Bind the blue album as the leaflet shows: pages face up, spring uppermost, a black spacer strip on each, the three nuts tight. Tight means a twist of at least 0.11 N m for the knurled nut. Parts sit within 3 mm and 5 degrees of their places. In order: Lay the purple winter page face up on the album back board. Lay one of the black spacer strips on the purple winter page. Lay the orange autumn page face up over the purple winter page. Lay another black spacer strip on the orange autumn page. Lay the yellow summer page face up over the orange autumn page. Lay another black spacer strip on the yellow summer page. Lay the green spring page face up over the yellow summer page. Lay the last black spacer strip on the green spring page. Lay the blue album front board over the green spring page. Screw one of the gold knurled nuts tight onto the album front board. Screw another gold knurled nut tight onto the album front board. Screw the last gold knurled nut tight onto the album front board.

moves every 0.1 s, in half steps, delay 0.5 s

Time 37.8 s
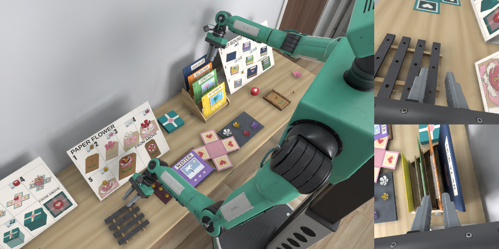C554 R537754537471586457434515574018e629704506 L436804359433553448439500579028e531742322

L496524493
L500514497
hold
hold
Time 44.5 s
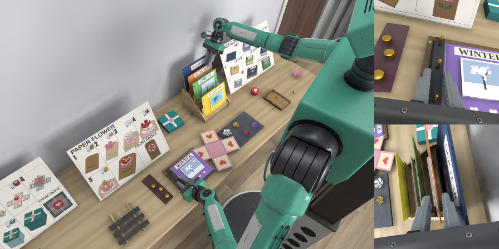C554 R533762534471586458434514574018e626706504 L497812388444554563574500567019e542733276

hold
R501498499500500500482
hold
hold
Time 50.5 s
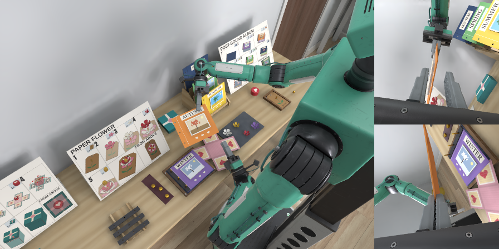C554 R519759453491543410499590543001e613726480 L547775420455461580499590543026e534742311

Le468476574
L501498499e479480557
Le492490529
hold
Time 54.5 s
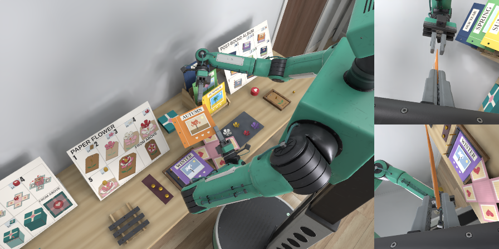C554 R521753467491544411496589544017e614722485 L537767437455461580499590543001e513731338

R570508566523492530500e571494515 L479522441475484482500e490494449
R568506567523490530500 L476524447475484482500e492494454
R568506567523492530500 L475538454478484485500e499498463
R570506569523492530500 L478554460480486486500e506504476
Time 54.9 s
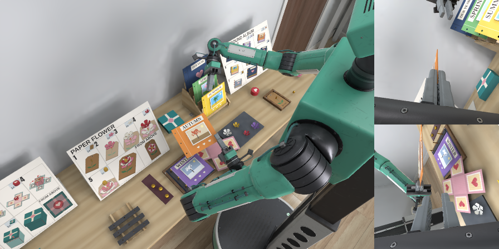C554 R533753481486553417479581555017e627720493 L538770428448470580502593536001e513732331

R571506567523492530500 L487568473486490492500e518512492
R568506567523492530500 L493572485493494496500e526518505
R561514569523492530500 L497560494e524516512
R550530567523492530500 L500544497e519512512
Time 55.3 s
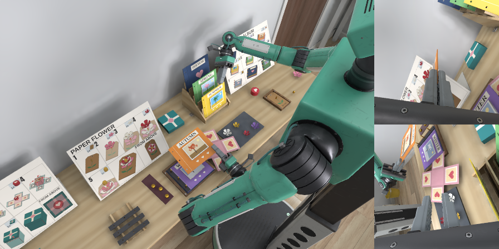C554 R549756498476563427457561567017e644719497 L534776414436494576512598518001e511730320

R520552555518494525500 L501522499
R488572539512496517500
R472568518507498507500
R472546506
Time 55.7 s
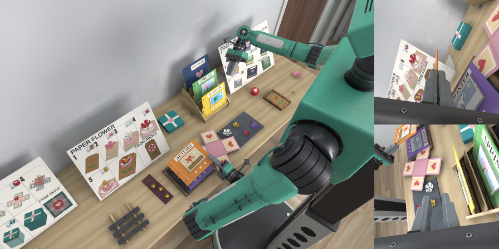C554 R561757511466568435444541572017e659715499 L531788410431504572516598510001e514733317

R484522499
hold
hold
hold
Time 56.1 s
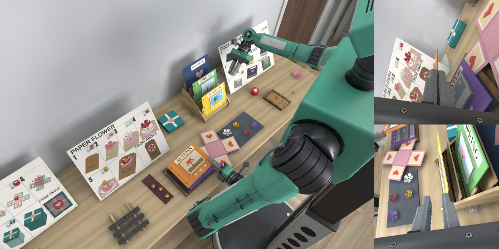C554 R565770524456569442434520573017e662716498 L531794410431504572516598510001e517734319

hold
hold
R498496496
R498496496 L498500496
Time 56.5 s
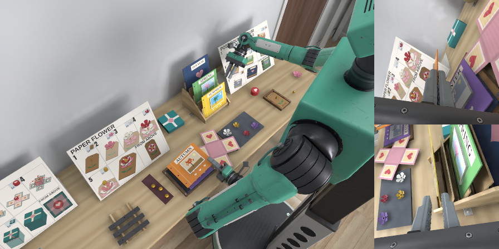C554 R562774524456569443434519573017e656718497 L531794410431504572516598510001e517734319

hold
hold
hold
L500502497
L500506497
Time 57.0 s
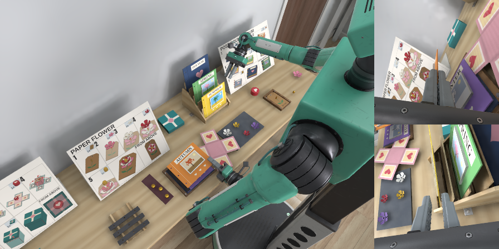C554 R562774524456569443435519573017e657718497 L531794410431504572516598510001e517734319

L500512497
L500516497
L500520497
L501520499
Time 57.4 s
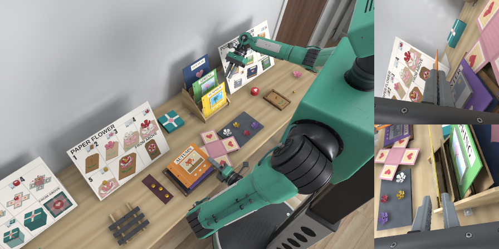C554 R562774524456569443435519573017e656718497 L531794409431504572516598510001e517734319

L501518499
L500516497
L500510497
hold
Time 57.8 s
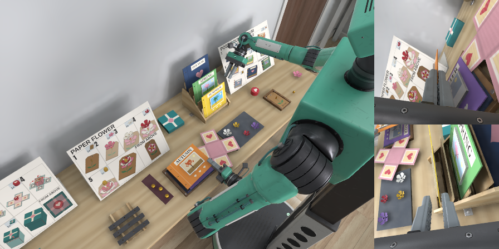C554 R562774524456569443435519573017e656718497 L531798409431504572516598510001e518735319

hold
hold
L500498497500500500516
hold
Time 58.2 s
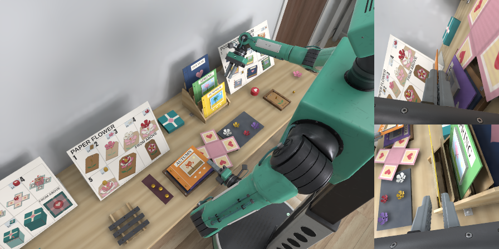C554 R562774524456569443435519573017e656718497 L531801409431504572516598510001e521737320

hold
hold
L500500497500500500518
hold
hold
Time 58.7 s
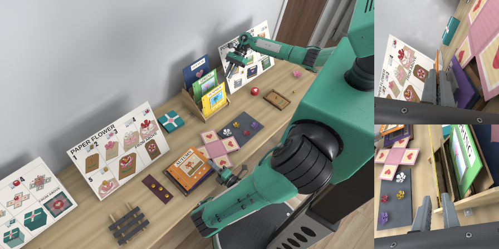C554 R562774524456569443435519573017e656718497 L531802409431504572516598510014e521737320

hold
L501498499500500500517
hold
hold
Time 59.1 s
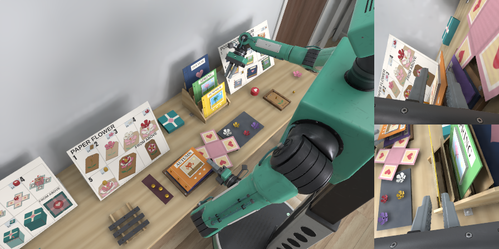C554 R562774524456569443435519573017e656718497 L531802409431504572516598510035e521737320

hold
hold
hold
L506498503
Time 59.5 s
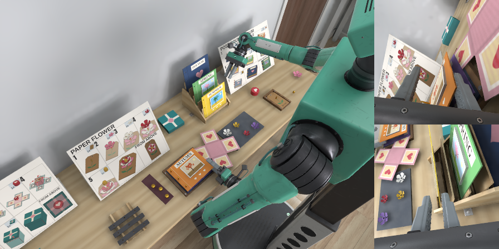C554 R562774524456569443435519573017e656718497 L531802409431504572516598510052e521737320

L520498514e509506520
L534496510e515510519
L546492492e517510505
L546486466503498500500e515508484
L534478450508494497500e512506473
L503468448514486494500e503500467
L468460456520478491500e492494471
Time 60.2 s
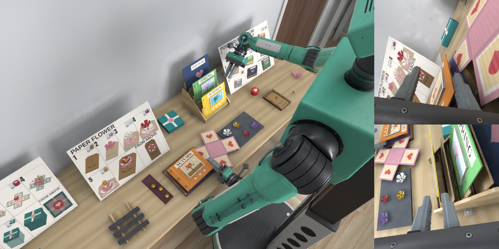C554 R562774524456569443435519573017e656718497 L533802411431504572516598510052e522737322

L441460466524474489500e487492476
L434468468527472489500e492494473
L434476468527472489500e509500464
L437486465525472491500e519504463
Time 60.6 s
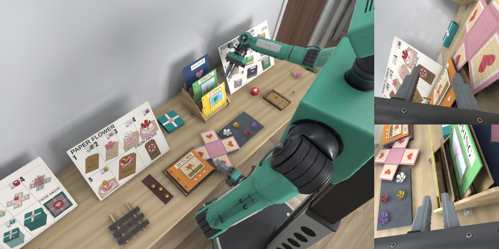C554 R562774524456569443435519573017e657718497 L541798405429503570518597514052e525739320

L437492465525472491500e526506461
L437494465527472489500e522504471
L438496466525472488500e519504477
L438496469525472488500e522506480
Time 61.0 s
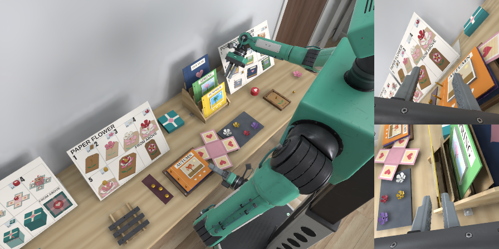C554 R562774524456569443435519573017e656718497 L530791398417498556520592533052e523738313

L440498468527472489500
L441496466525472491500
L440496465524472489500
L438498466525472488500
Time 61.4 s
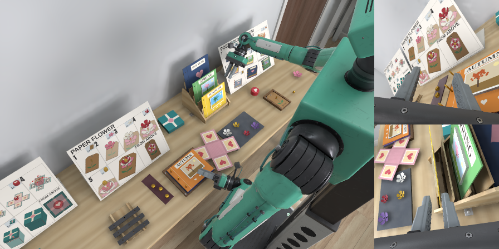C554 R562774524456569443435519573017e657718497 L516789390407496537518582554052e528739306

L438498466527472489500e493496499
L441498466527472489500e492496500
L440498468527472489500e493496499
L443500468525474488500e496498499
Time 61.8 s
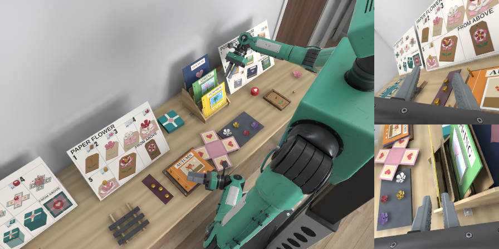C554 R562774524456569443435519573017e656718497 L504789384401498517510570571052e531739302

L443500468525472488500e494498497
L444500469525472488500e494498500
L444500469527472489500e493496502
L443500468527472489500e492496500
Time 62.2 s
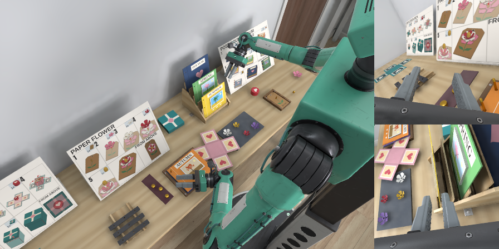C554 R562774524456569443435519573017e656718497 L491789377400504497500555584052e530739301

R500498497 L443500468524474489500e503500500
L444498469524474489500e514508500
L445500468525472488500
L447502469527472489500
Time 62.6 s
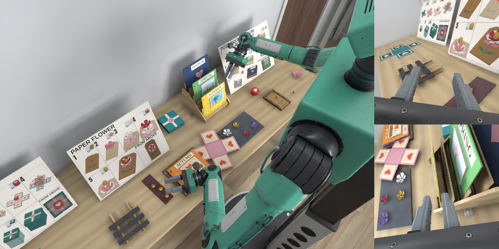C554 R562774524456569443435519573017e657718497 L480789372403513481488541590052e529738300

L443500470527472489500e510508512
L444500472525472488500e517512517
L445502470525472488500e522514523
L445508470525474491500e516512529
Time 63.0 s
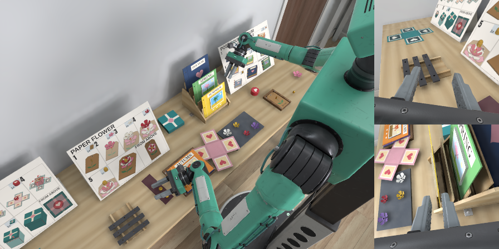C554 R562774524456569443435519573017e656718497 L467789364411526464470524592052e530738300

L447528469522476491476e508510532
L450552469517482494500e507510542
L461566474513488495500e510512545
L475558482
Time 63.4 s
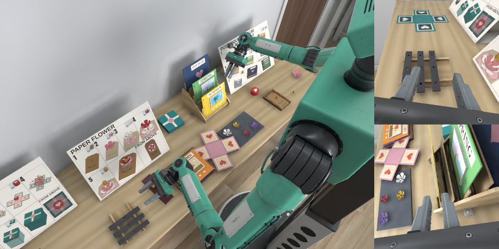C554 R562774524456569443435519573017e657718497 L455790358422541453452510587052e532740302

L488536492
hold
hold
hold
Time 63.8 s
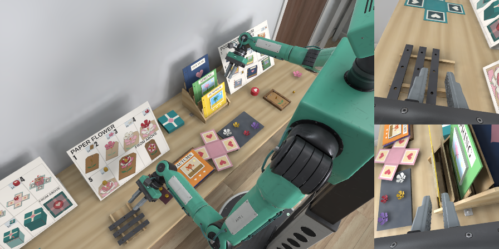C554 R562774524456569443435519573017e657718497 L444798352433552448439501579028e535742308

hold
L493512490
L484524485
L481528482
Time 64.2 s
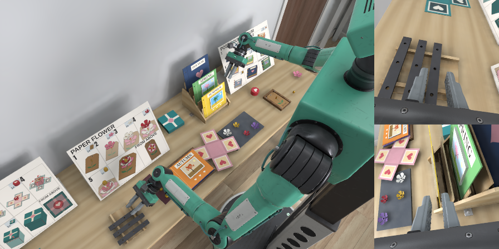C554 R562774524456569443435519573017e657718497 L442804351433553448438500579028e535743313

L485528486
L491528489
L496524493
hold
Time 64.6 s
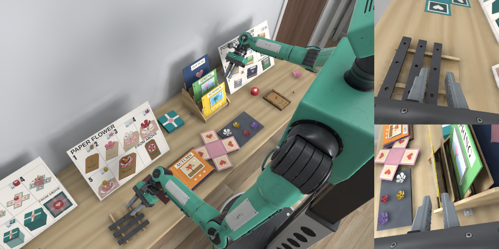C554 R562774524456569443435519573017e657718497 L441806349433553448438500579028e535743313

L501502499
hold
L501500499500500500472
hold
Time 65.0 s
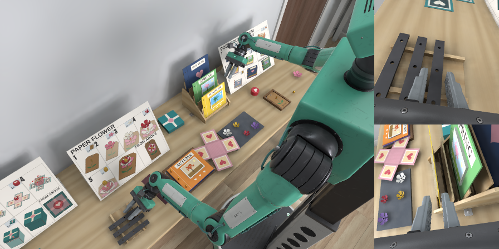C554 R562774524456569443435519573017e657718497 L438812347433553448439500579028e533743315

hold
hold
L501488499
L501468499e495496485
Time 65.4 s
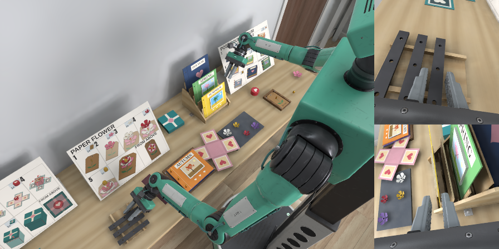C554 R562774524456569443435519573017e657718497 L438813347433553448439500579028e533743316

L504450498500504500500
L510438504500508500500
L524444512500516500500
L536462523500528500500e518498446
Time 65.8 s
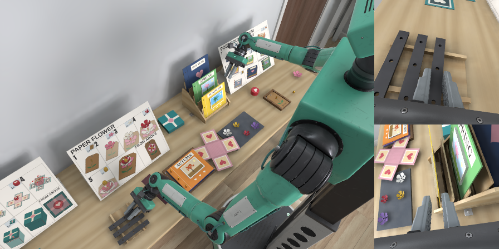C554 R562774524456569443435519573017e657718497 L438813347433553448439500579019e533743316

L546482530500536500500e518494443
L550494534500538500500e518492449
L549498535500540500500e517492453
L549500535500540500500e514490453
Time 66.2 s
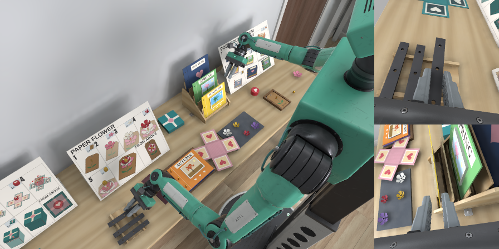C554 R562774524456569443435519573017e657718497 L439803348431554451442500581019e534742310

L552500535500540500500e510488454
L553500534500538500500e506486456
L553500534500540500500e503484459
L552498535501540501500e500484462
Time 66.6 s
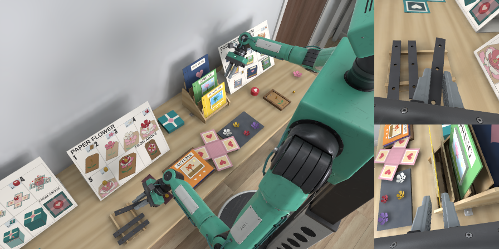C554 R562774524456569443435519573017e656718497 L449799355421554470464500593019e539741298

L555498535501540501500e498482465
L555498535500538500500e495482468
L555500535501538499500e492482471
L555500535501540499500
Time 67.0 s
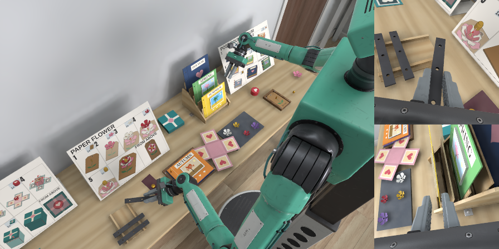C554 R562774524456569443435519573017e656718497 L459800363416554493492501600019e542739288

L555498535500540500500
L556498534500540500500
L559500534500538500500
L559500534500538500500
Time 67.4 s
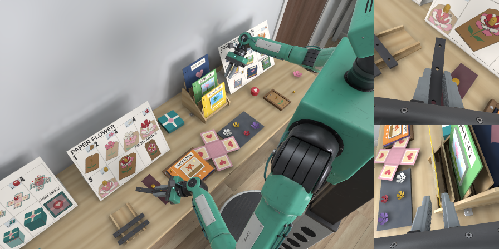C554 R562774524456569443435519573017e656718497 L470799371417554517520500598019e542735281

L558498535501540499500e476482488
L557498532501540499500e473482491
L547504526500532500500e482488496
L532516516500520500500e494500503
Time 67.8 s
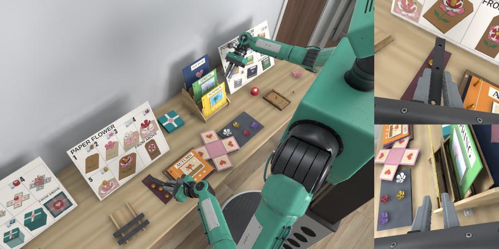C554 R562774524456569443435519573017e656718497 L482800379426554539547500588019e540731275

L517518508500512500500e499506507
Le500504506
hold
hold
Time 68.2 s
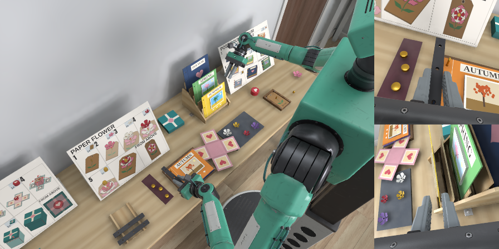C554 R562774524456569443435519573017e656718497 L494800386440555558569500572019e537728272

L500500497
L500502500
L500506500
L500508500
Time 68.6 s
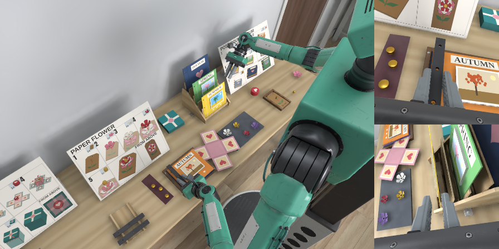C554 R562774524456569443435519573017e656718497 L497802388444555563575500567019e536728273

L501512499
L501514499
L501514499
L499512499
hold
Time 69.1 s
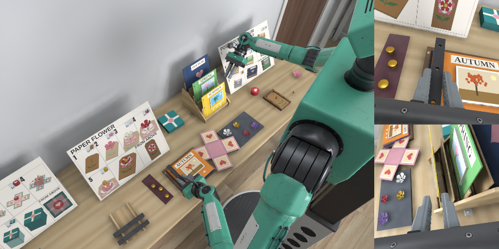C554 R562774524456569443435519573017e656718497 L496803388444555562574500567019e537729273

hold
L500502497
hold
hold
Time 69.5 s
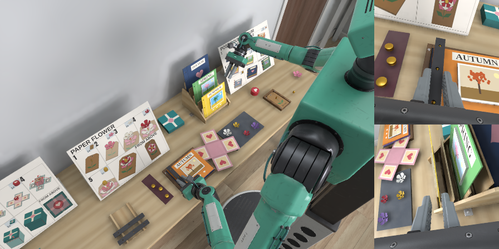C554 R562774524456569443435519573017e656718497 L497806388444555563574500567019e538730274

L500500497
L501500501
L503500503
L501500501
L496500496
L497500494
L504500498
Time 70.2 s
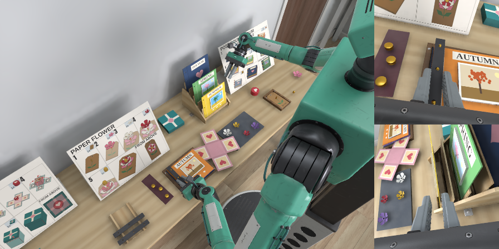C554 R562774524456569443435519573017e656718497 L496806388444555562574499567019e538730274

hold
L500500494
hold
L498500496
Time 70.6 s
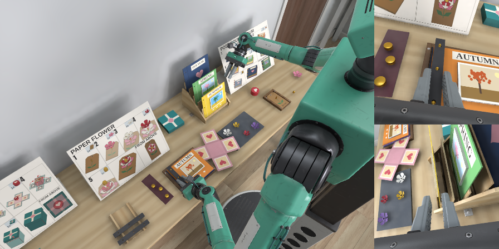C554 R562774524456569443435519573017e656718497 L496807389444555562574500567019e538730275

L501500501
hold
hold
hold
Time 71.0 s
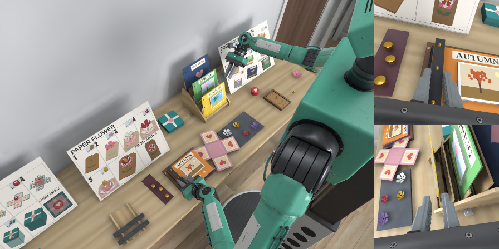C554 R562774524456569443435519573017e656718497 L497807389444555562574500567019e539730275

hold
hold
hold
L501498499
